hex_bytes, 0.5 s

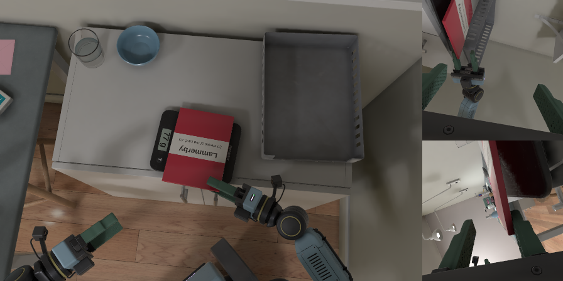R 3 1013 133, -88 18 44, 11 98 -16, 45. L -211 897 35, 77 16 61, 12 -99 10, 110. Camera 1084, 0 97 24, 100 0 0

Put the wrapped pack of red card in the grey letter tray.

8167E57EA7EE7DF8B0FFF800800800800800800000
